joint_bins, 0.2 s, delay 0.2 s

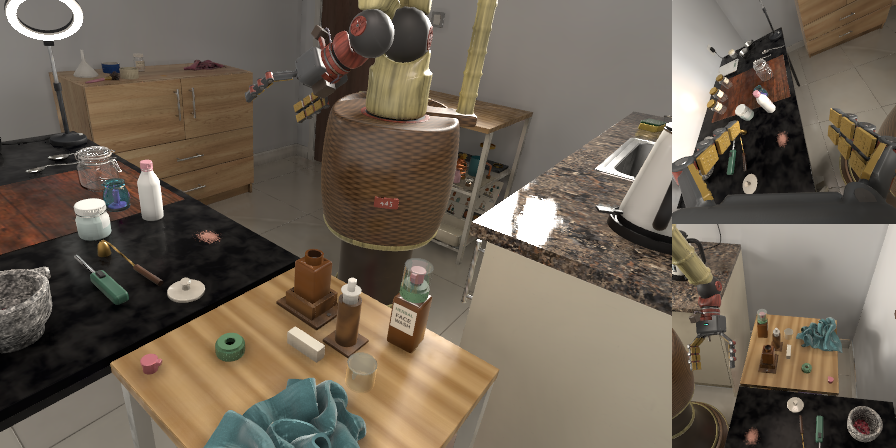R joints 14 -8 41 125 -66 58 0, 253 -277 317, -32 -72 -62, -72 61 -34, 132. Torso joints 289. Base. Camera 1220 -60 553, -89 -5 -46, -10 99 8

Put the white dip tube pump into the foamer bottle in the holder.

106 135 129 122 120 121 119 165 128 128 128 128
